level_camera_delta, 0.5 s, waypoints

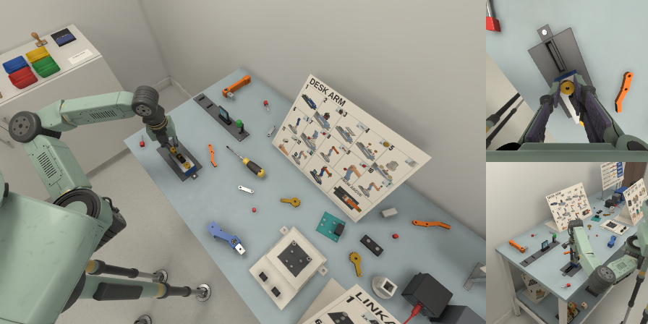R -310 729 494, 0 100 0, 96 0 27, 22. Base. Camera 795, -5 86 50, 100 5 0

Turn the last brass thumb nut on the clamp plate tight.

R501500500500630500478 B500500500
